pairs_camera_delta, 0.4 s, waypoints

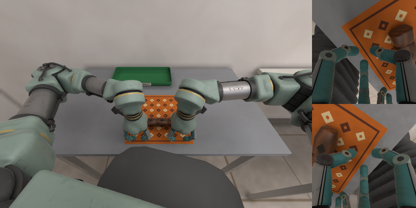R 96 130 515, 0 66 75, 1 75 -66, 34, tips 0 -25 147, 22 12 147, -22 12 147. L -73 131 515, 0 65 76, 0 -76 65, 25, tips 0 21 145, 17 -10 144, -17 -10 144. Camera 519, 0 -66 -76

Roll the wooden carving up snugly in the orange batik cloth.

R: position x=+0 y=+4 z=+5 rotation rx=+0.1 ry=-0.1 rz=+0.1 grip=+1 thumb thumb_x=+0 thumb_y=+0 thumb_z=-1 index index_x=+0 index_y=+0 index_z=+0 middle middle_x=+0 middle_y=+0 middle_z=+0 | L: position x=+0 y=+4 z=+4 grip=+9 thumb thumb_x=+0 thumb_y=+4 thumb_z=+2 index index_x=+5 index_y=-3 index_z=+3 middle middle_x=-4 middle_y=-3 middle_z=+3
